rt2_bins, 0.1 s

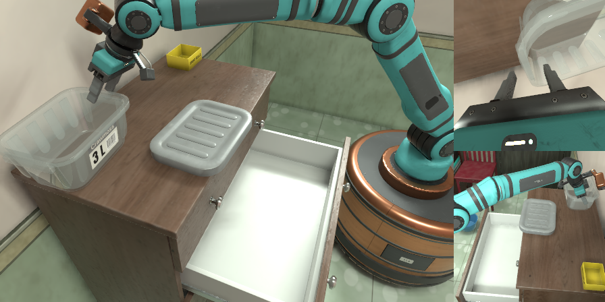R 1104 -210 435, 48 -24 -84, 63 76 14, 56. Camera 1082 500 816, -30 -69 -66, -92 39 1

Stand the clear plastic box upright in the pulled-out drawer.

0 129 127 128 128 128 128 124
